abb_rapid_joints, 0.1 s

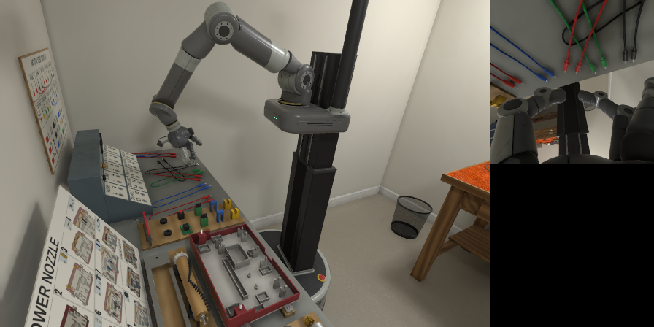R joints -19 59 -31 100 8 66 58, 484 -58 103, -43 -4 -90, -16 -98 12, 19, tips 0 -22 158, 30 124 157, 0 20 160, -30 124 157. Torso joints 920. Base. Camera 566 1036 609, -26 -87 -43, -96 26 6
MoveAbsJ [-18.8,58.8,-30.5,99.9,8.5,65.8,57.8], vmax, fine, tool0;
g_MoveTo 19.2;
Set_thumb [0.0,-22.4,157.8];
Set_index [30.3,124.2,157.2];
Set_middle [0.0,20.1,160.2];
Set_ring [-30.3,124.2,157.2];
Set_torso [920.0];
Set_base [0.0,0.0,0.0];

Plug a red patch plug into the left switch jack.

MoveAbsJ [-19.4,59.8,-31.4,99.7,9.8,66.4,61.3], vmax, fine, tool0;
g_MoveTo 19.4;
Set_thumb [0.0,-22.6,157.8];
Set_index [30.3,124.3,157.1];
Set_middle [0.0,20.4,160.4];
Set_ring [-30.3,124.3,157.1];
